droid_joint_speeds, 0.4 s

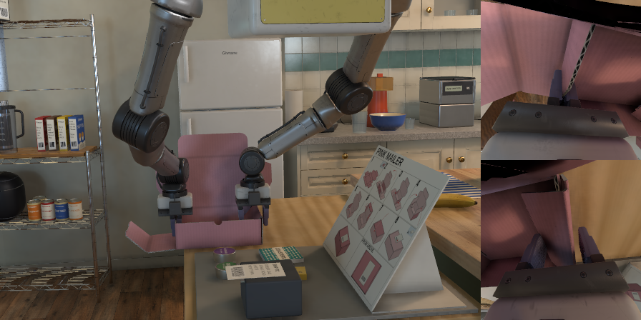R joints 39 4 -99 60 46 -58 83, 378 14 49, 1 0 -100, -19 -98 0, 57. L joints 15 19 -40 64 27 -66 14, 420 228 32, 0 0 -100, -19 -98 0, 3. Torso joints 687. Base. Camera -1168 486 506, 95 -27 -17, -28 -96 -3

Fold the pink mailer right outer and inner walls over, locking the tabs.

[-0.05, -0.05, 0.01, -0.18, 0.01, 0.10, -0.09, 0.81, 0.00, 0.00, 0.00, 0.00, 0.00, 0.00, 0.00, 1.00, 0.000, 0.000, 0.000, 0.000]
